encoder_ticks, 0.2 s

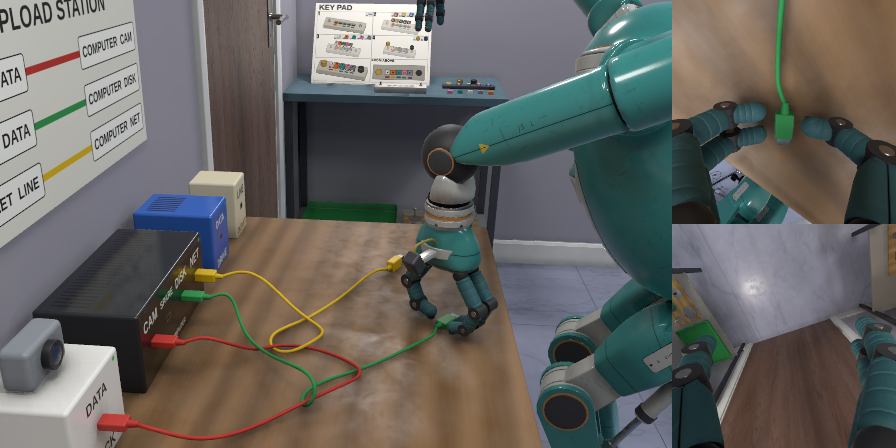R joints 155 83 -105 82 -64 103 119, 527 -341 299, 0 0 -100, 0 100 0, 126, tips 0 -75 146, 12 74 147, -12 74 147. L joints 111 139 -111 127 94 -64 166, 253 511 4, -2 -2 -100, 92 -38 -1, 29, tips 0 24 130, 12 -23 131, -12 -23 131. Torso joints 347. Base. Camera 73 1307 474, 36 -85 -38, -92 -39 1
3811,2989,856,2981,1323,3224,3405,126,0,-75,146,12,74,147,-12,74,147,3316,3633,785,3497,3117,1319,3932,29,0,24,130,12,-23,131,-12,-23,131,347,0,0,2048

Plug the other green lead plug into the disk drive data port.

3811,2989,856,2981,1323,3224,3405,126,0,-75,146,12,74,147,-12,74,147,3314,3628,778,3495,3113,1328,3934,29,0,24,130,12,-23,131,-12,-23,131,347,0,0,2048
